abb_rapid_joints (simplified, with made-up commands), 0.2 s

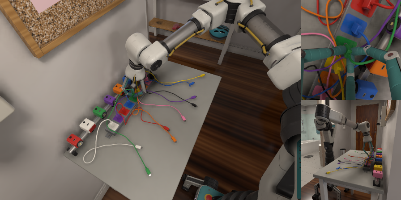R joints 112 50 -115 115 82 -67 71, 631 -212 58, 23 3 -97, 97 -9 23, 2, tips 0 -15 197, 4 1 199, -2 1 199. Torso joints 276. Base. Camera 277 201 681, 32 -53 -79, -88 -47 -4
MoveAbsJ [111.9,49.8,-115.4,114.9,82.0,-66.8,71.1], v10, fine, tool0;
g_MoveTo 1.8;
Set_thumb [0.0,-15.2,197.2];
Set_index [4.3,0.8,198.7];
Set_middle [-2.2,0.6,198.9];
Set_torso [276.3];
Set_base [0.0,0.0,0.0];

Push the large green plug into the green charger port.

MoveAbsJ [111.8,49.7,-115.9,114.9,81.7,-66.4,71.4], v10, fine, tool0;
g_MoveTo 50.7;
Set_thumb [0.0,12.7,186.3];
Set_index [-34.7,-20.1,174.6];
Set_middle [36.7,-21.4,173.9];
Set_base [0.0,0.2,0.0];
